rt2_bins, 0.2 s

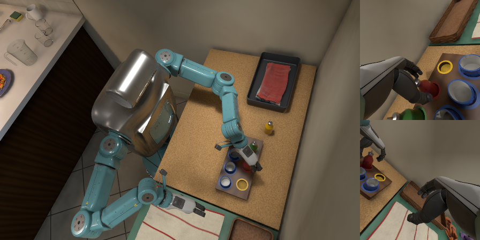R 488 -311 1012, 17 1 -98, 98 6 17, 60, tips 15 9 125, 21 84 125, 4 84 125. L 616 -32 895, 2 -1 -100, -92 38 -2, 60, tips 15 -9 125, 22 -84 126, 4 -85 126. Base. Camera 667 -333 1984, -36 31 -88, 88 43 -21

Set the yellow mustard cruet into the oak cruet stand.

0 128 128 128 128 128 128 96 128 128 128 128 128 128 128 128 128 128 129 145 128 128 128 95 128 128 128 128 128 128 128 128 128 128 128 128
